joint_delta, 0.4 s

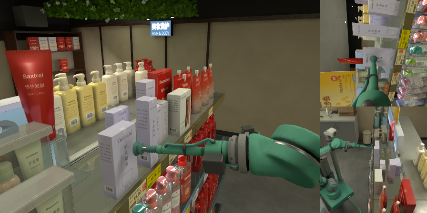R joints -76 -33 -2 111 -64 43 117, 306 392 1411, 67 72 -17, 5 -28 -96, 40. Torso joints 431. Camera -137 479 1652, 91 -29 -30, -31 -95 -1

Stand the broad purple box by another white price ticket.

R563554443386749685148500
